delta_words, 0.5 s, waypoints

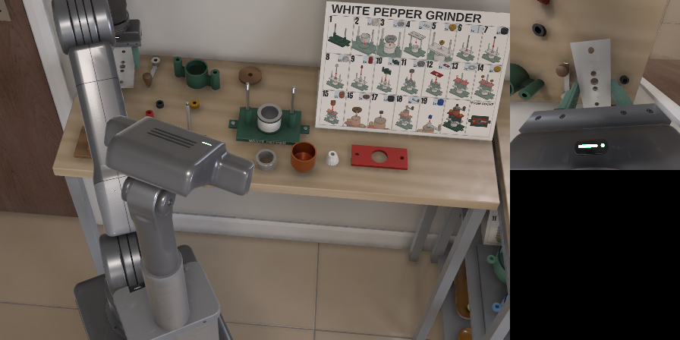R -316 1319 1306, 0 100 0, -100 0 -4, 58. Base. Camera 1372, 1 80 59, 100 -1 0

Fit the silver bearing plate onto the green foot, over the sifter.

R right 124 up 105 near 56 ccw 33 close 10
